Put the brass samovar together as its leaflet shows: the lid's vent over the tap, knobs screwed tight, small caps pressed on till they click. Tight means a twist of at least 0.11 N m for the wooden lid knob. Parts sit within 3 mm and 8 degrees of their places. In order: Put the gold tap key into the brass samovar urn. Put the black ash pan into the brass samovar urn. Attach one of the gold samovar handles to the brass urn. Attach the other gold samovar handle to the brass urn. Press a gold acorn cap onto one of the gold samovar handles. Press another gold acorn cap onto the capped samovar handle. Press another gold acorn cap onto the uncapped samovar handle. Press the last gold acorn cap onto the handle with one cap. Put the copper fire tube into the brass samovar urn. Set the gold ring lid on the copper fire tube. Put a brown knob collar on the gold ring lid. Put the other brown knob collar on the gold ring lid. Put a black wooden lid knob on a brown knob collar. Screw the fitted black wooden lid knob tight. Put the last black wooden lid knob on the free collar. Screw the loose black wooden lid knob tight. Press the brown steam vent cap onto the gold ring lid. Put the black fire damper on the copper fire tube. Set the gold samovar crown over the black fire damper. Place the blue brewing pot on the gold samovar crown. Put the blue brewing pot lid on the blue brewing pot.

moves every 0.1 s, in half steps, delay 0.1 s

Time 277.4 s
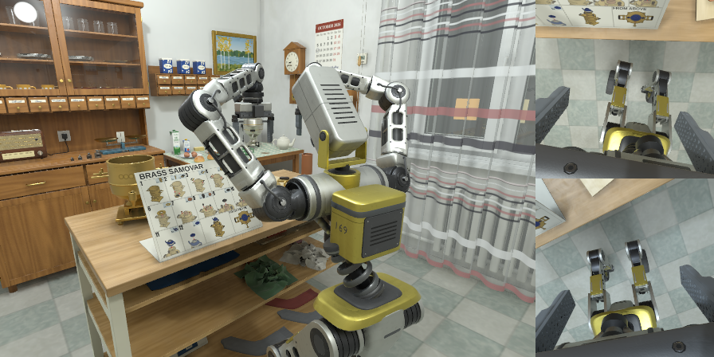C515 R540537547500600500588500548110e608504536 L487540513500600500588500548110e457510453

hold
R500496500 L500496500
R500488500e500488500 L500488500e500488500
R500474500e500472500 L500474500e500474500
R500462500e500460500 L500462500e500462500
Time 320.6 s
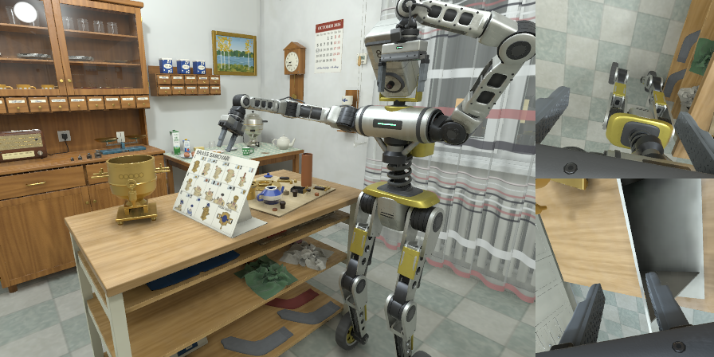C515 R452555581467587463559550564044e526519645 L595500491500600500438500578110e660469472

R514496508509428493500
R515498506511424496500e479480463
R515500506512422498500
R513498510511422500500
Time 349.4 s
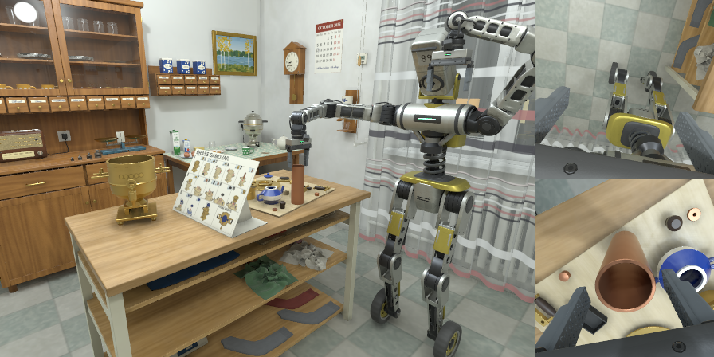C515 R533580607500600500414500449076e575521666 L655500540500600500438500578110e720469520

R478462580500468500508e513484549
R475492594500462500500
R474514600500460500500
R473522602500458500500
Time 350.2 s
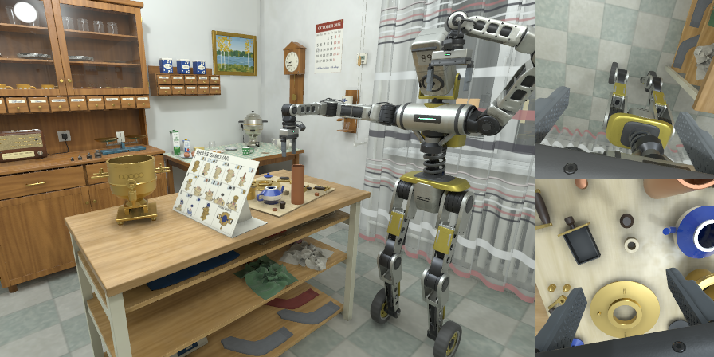C515 R524576642500600500447500415084e581522686 L655500540500600500438500578110e720469520

R492506529500488500500
R497502512
R499500502
R500500500502500501500
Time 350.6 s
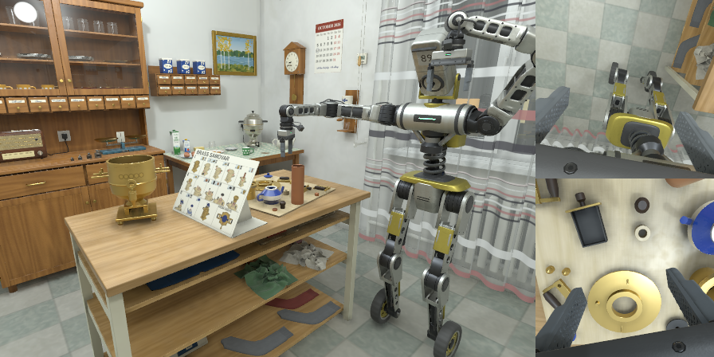C515 R522578649500600499456500410084e583523688 L655500540500600500438500578110e720469520

hold
hold
B495500500
B483500500
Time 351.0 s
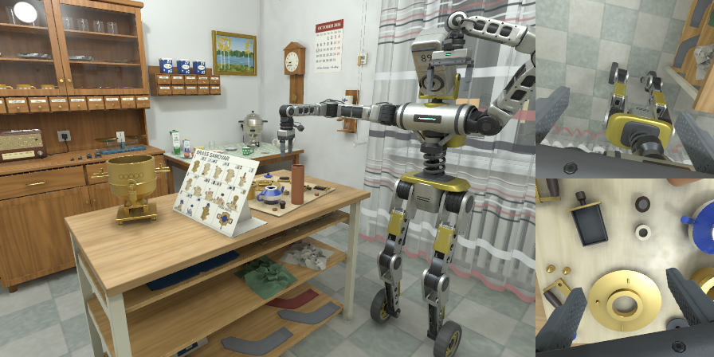C515 R522578649500600500456500410084e583523688 L655500540500600500438500578110e720469520

B469500500
B461500500
B463500500
B477500500
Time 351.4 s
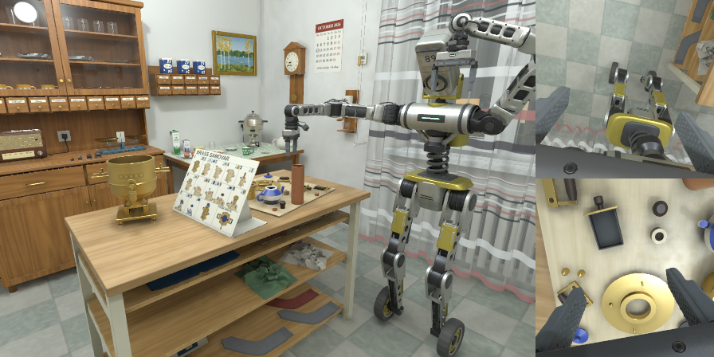C515 R532577657500600500456500410084e594523697 L666499548500600500438500578110e732469530

hold
hold
hold
hold
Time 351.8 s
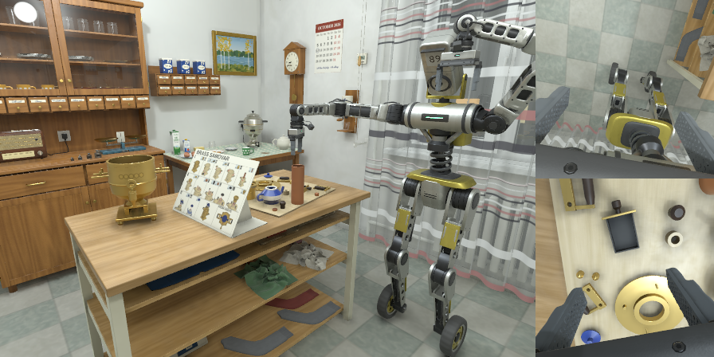C515 R535578659500600500456500410084e596523699 L668500550500600500438500578110e733469531

hold
hold
hold
R503514499
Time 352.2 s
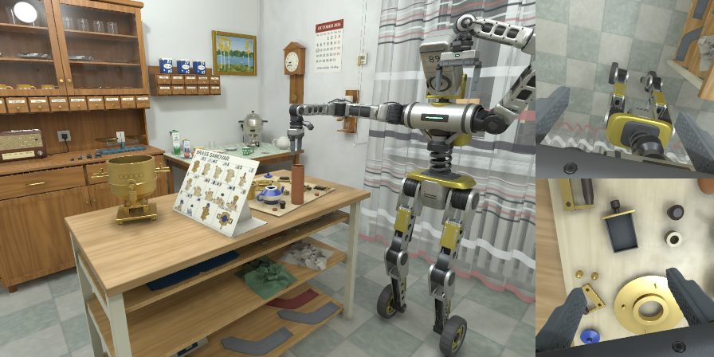C515 R535578659500600500456500410084e596523699 L668500550500600500438500578110e733469531

R508530497
R511550494
R512564492
R517580492
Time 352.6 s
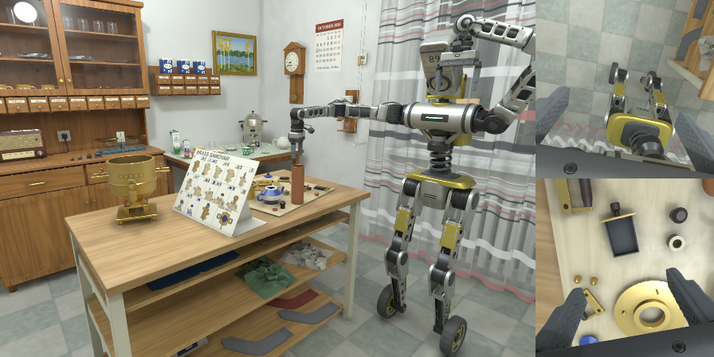C515 R536583659500600500456500410084e596525699 L668500550500600500438500578110e733469531

R519586491
R517582492
R512570492
R509552495
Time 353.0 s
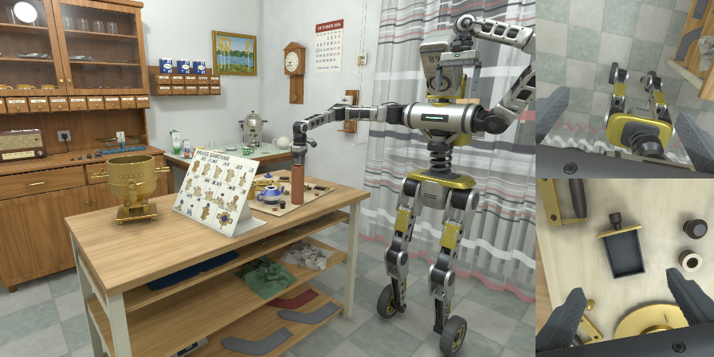C515 R540601657500600500456500410084e596529699 L668500550500600500438500578110e733469531

R503534497
R500518500
R500506500
hold
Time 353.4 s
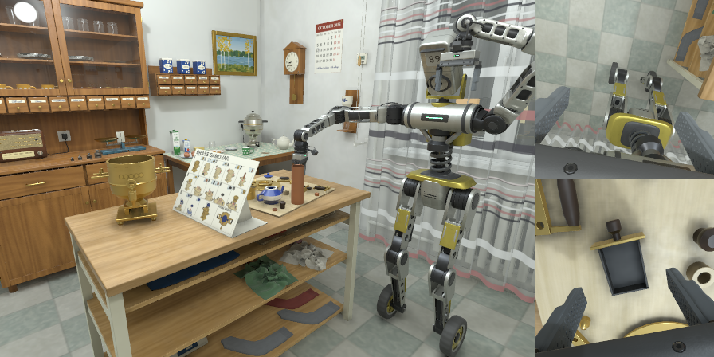C515 R541609656500600500456500410084e595531698 L668500550500600500438500578110e733469531

hold
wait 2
R498498499
hold
hold
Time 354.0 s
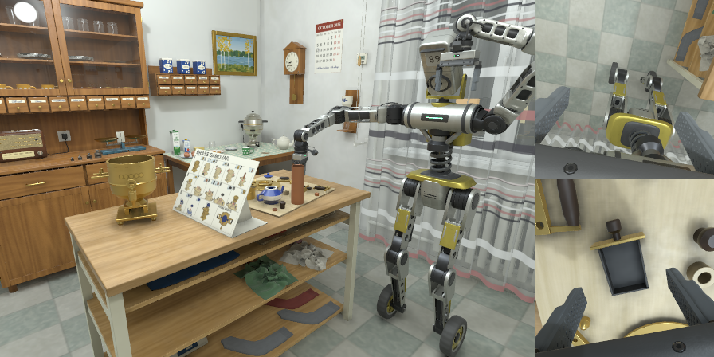C515 R541609656500600500456500410084e595531698 L668500550500600500438500578110e733469531

hold
R511510496e501494503
R522522490
R533534484
R540544483
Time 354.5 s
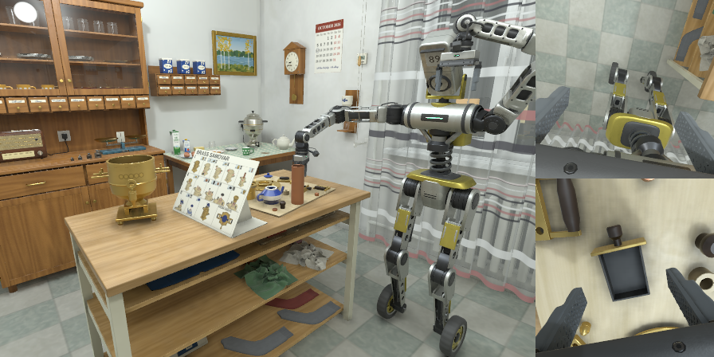C515 R543611655500600500456500410084e595531698 L668500550500600500438500578110e733469531

R529550489
R513550495
R503542497
R501532498
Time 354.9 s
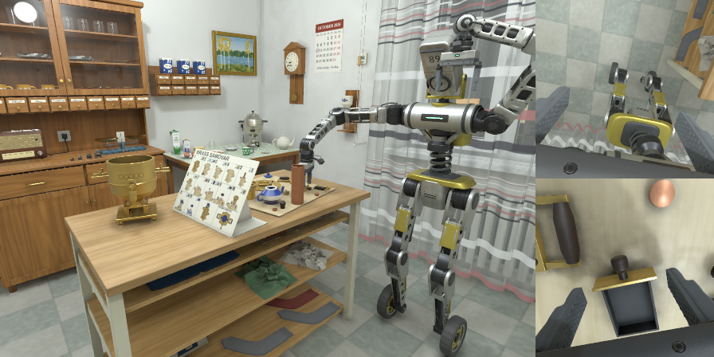C515 R549621653500600500456500410084e595534697 L668500550500600500438500578110e733469531

R500518500
R500508500
hold
hold
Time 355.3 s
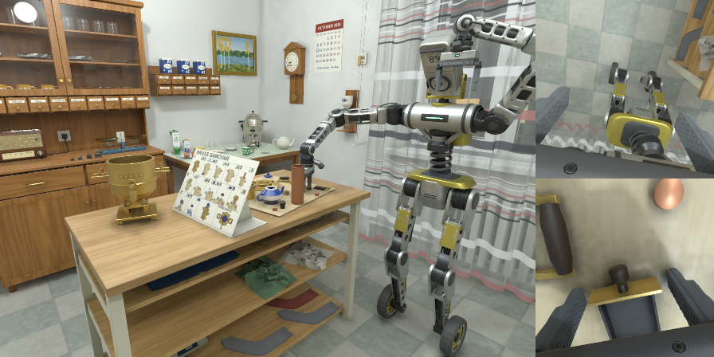C515 R549625652500600500456500410084e594535696 L668500550500600500438500578110e733469531

R500500500500500500460
R500500500500500500460
R500500500500500500460
R500500500500500500490
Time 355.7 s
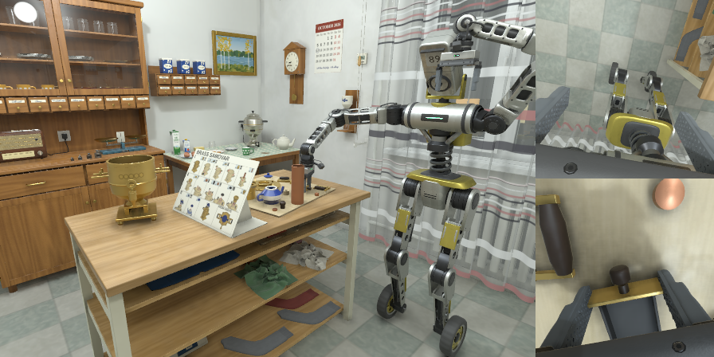C515 R549626652500600500456500410067e594535696 L668500550500600500438500578110e733469531

R500500500500500500490
R500500500498500499490
hold
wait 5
R500484500
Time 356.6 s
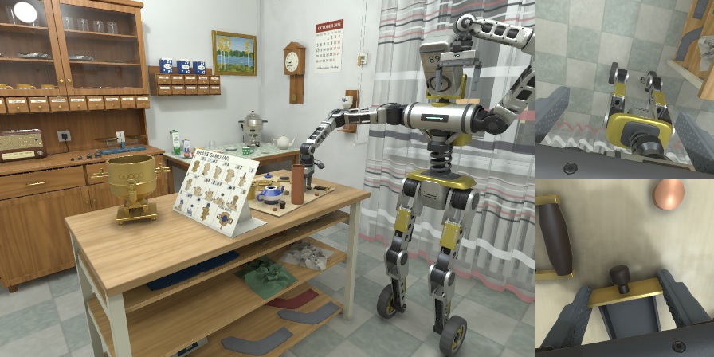C515 R549626652500600500456500410067e594535696 L668500550500600500438500578110e733469531

R500464500
R497438501
R497420503502502501500
R495404507502516501500
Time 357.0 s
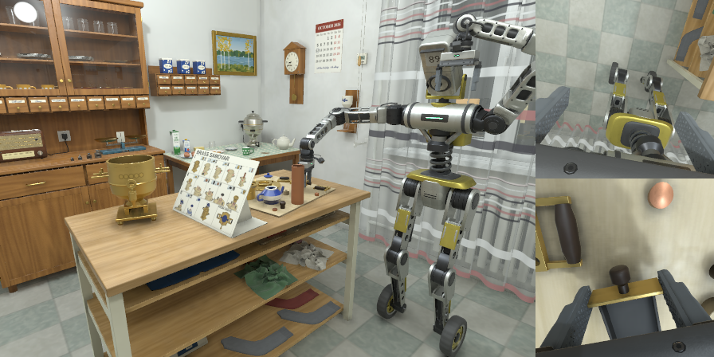C515 R548614653500600500456500410067e596532700 L668500550500600500438500578110e733469531

R491396511500530500500e512472523
R487394516500538500500e512472518 Le501496498
R484396517500540500500e509476510
R483396519500542500500
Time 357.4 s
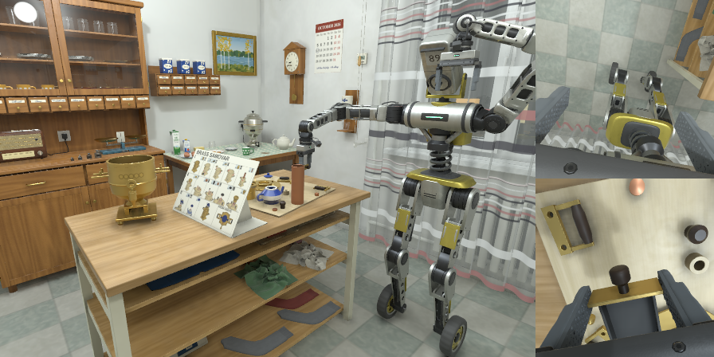C515 R546595655500600500437500422067e598528703 L668500550500600500438500578110e733468531

R482394521500542500500
R484394521501542498500
R485398520501540498500
R485406515500536500500
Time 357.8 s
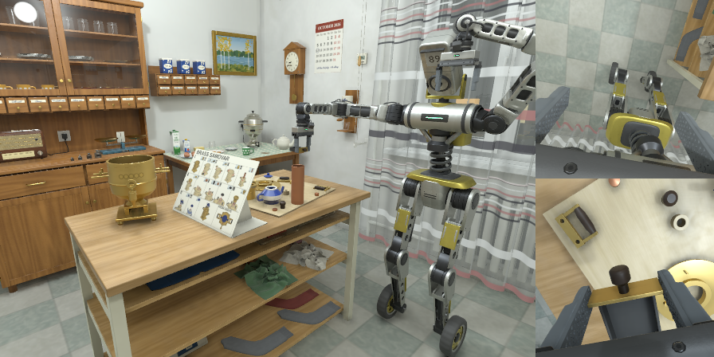C515 R543572660500600500417500445067e599524705 L668500550500600500438500578110e733469531

R488420512500532500500
R492440509502524501500
R494458508502516501500
R496478505500508500500
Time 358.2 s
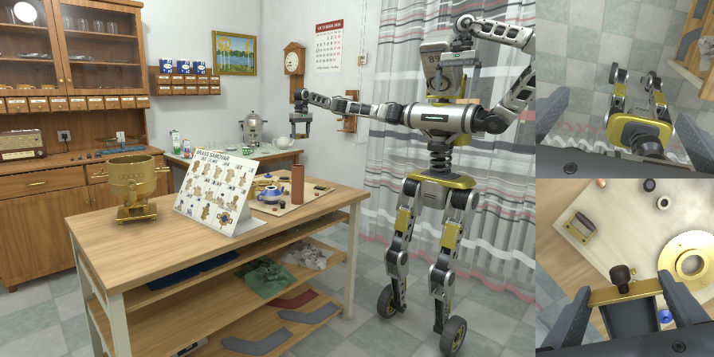C515 R541557662500600500407500464067e598520702 L668500550500600500438500578110e733469531

hold
hold
hold
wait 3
R501500498
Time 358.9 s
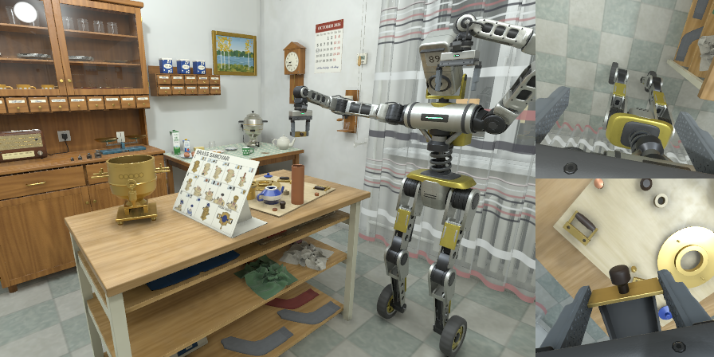C515 R540555663500600500406500466067e598519702 L668500550500600500438500578110e733469531

hold
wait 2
B501500500
B505500500
B510500500
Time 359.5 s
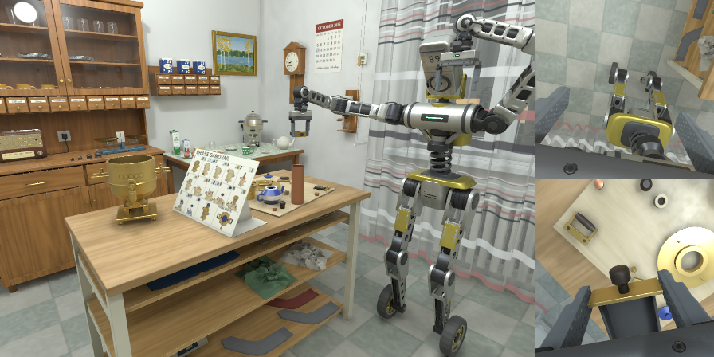C515 R540556662500600500406500466067e598520702 L668500550500600500438500578110e733469531

B515500500
B520500500
B525500500
B530500500
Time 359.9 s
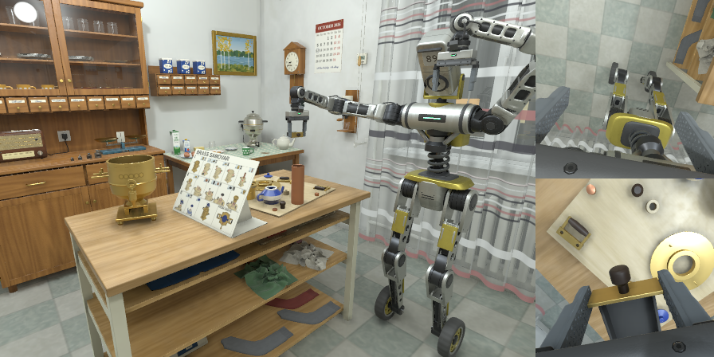C515 R535556658500600500406500466067e593520698 L663499546500600500438500578110e728469527

B535500500
B540500500
B544500500
B548500499
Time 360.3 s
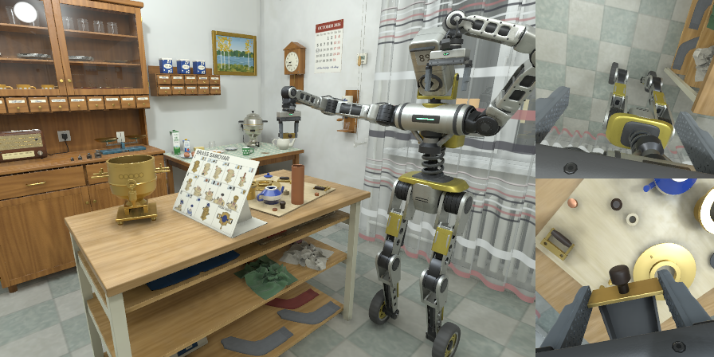C515 R523556648500600500406500466067e582520689 L650500536500600500438500578110e717469518

R500500500 B552500499
B556500500
B559500500
B562500500
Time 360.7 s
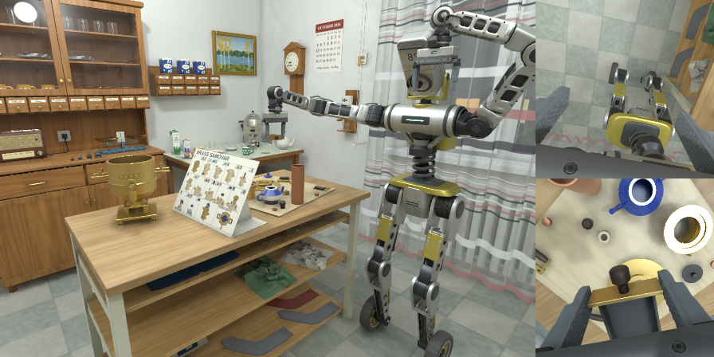C515 R505556635500600500406500466067e565520676 L633500522500600500438500579110e700469504

B565500500
B568500500
B570500499
B572500499
